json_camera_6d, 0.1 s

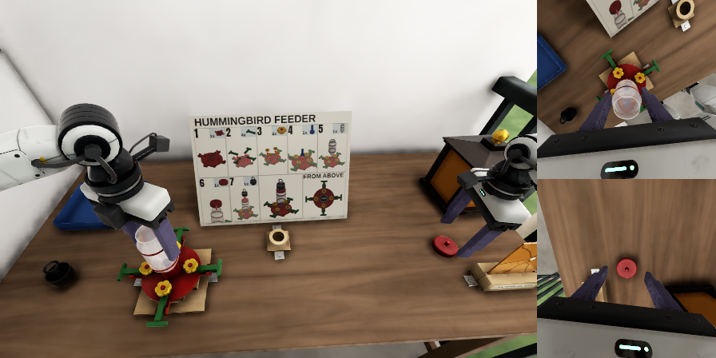R 462 139 603, 0 72 70, 12 -69 71, 86. L -220 132 481, 0 72 69, 93 25 -26, 68. Base. Head -4 44. Camera 1340, 0 -72 -69
{"right": {"position": [0.462, 0.139, 0.603], "rotation": [-0.993, -0.080, 0.083, 0.115, -0.691, 0.714], "gripper": 0.086}, "left": {"position": [-0.220, 0.132, 0.481], "rotation": [0.366, -0.643, 0.673, 0.931, 0.254, -0.263], "gripper": 0.068}, "base": [0.000, 0.000, 0.000], "head": [-0.070, 0.768]}

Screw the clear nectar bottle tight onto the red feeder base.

{"right": {"position": [0.462, 0.138, 0.603], "rotation": [-0.993, -0.080, 0.083, 0.115, -0.691, 0.713], "gripper": 0.086}, "left": {"position": [-0.220, 0.132, 0.481], "rotation": [-0.079, -0.695, 0.714, 0.997, -0.054, 0.058], "gripper": 0.068}, "base": [0.000, 0.000, 0.000], "head": [-0.068, 0.768]}
